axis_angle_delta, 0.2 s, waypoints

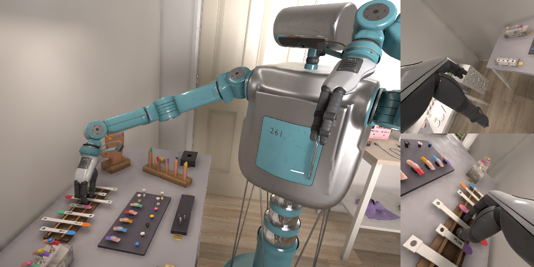R 574 -466 26, 0 0 -100, 84 55 0, 11, tips 15 28 124, 15 65 126, 7 44 74. L 385 139 393, 0 0 -100, -100 0 0, 96, tips 15 12 123, 21 -106 124, 4 -106 125. Base. Camera 900 227 532, -74 -57 -35, -63 77 7

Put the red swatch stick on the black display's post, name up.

right position: 0.0 0.0 0.0; gripper: 0.7; thumb: 0.0 0.3 0.0; index: 0.0 -0.3 0.0; middle: 0.0 0.0 0.0
left position: 0.0 0.0 0.0
base: 0.0 0.0 0.0
